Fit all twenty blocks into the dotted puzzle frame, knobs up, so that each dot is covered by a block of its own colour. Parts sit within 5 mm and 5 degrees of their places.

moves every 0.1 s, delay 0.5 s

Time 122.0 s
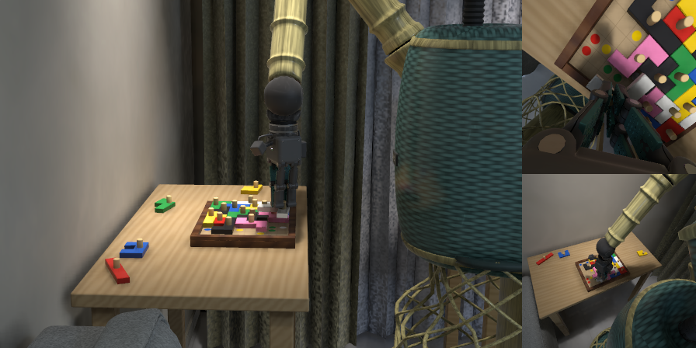C513 R514606649500600500463500593006e531450716

R501505500e498501495
R501504500500499501500e498501496
R500503500e499501497
Re499501498
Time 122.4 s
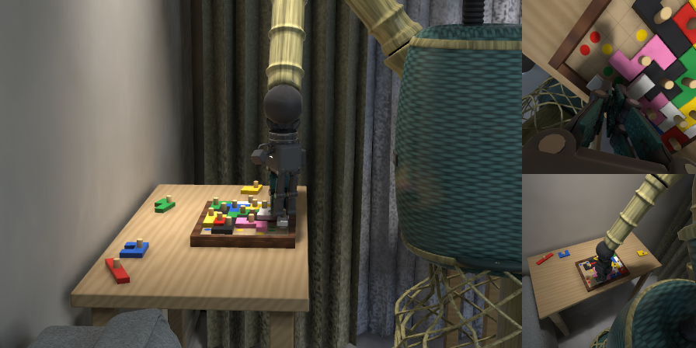C513 R514610649500600500462500592006e529452713

hold
hold
hold
R501500500500500500510
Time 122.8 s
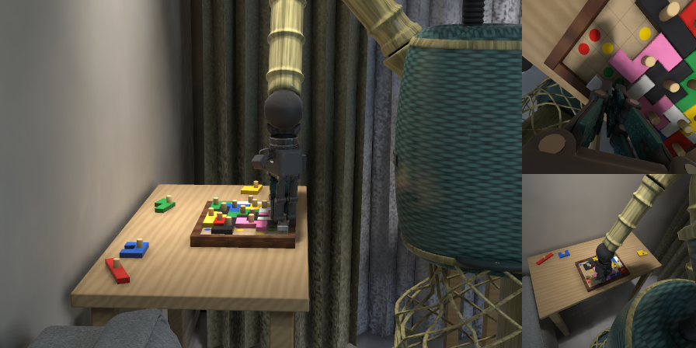C513 R514613649500600500460500592006e527452710

R501500500500500500507
hold
hold
R500497500
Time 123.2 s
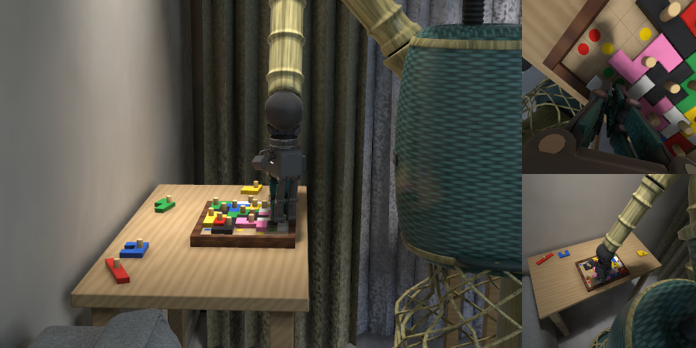C513 R514613649500600500460500592006e527453710

R500492500
R498487501
R495485503500501500500
R487488511500503499515
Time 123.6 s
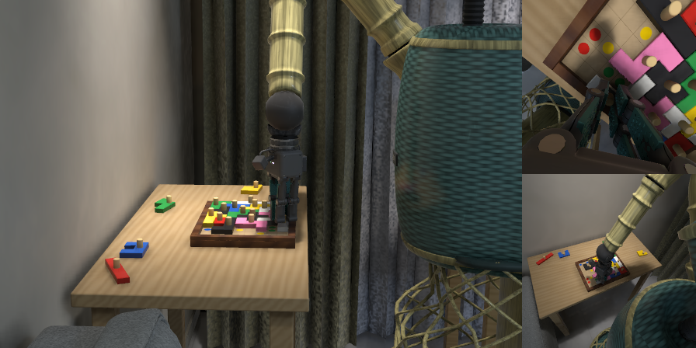C513 R514613649500600500460500592013e527452710

R475495521500506499500
R464500529500509500500e498510532
R456500535500511500500e498512535
R453499538500511500500e498513536
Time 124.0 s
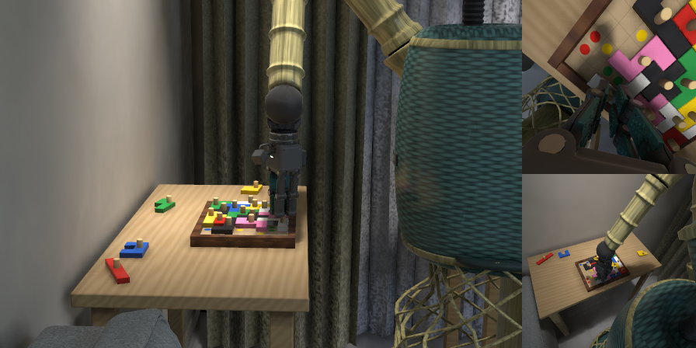C513 R514609650499600500460500592013e529451713

R452500539501512501500e498514532
R452501539501512501500
R452500539501512501500
R451499539501512501500e496514523
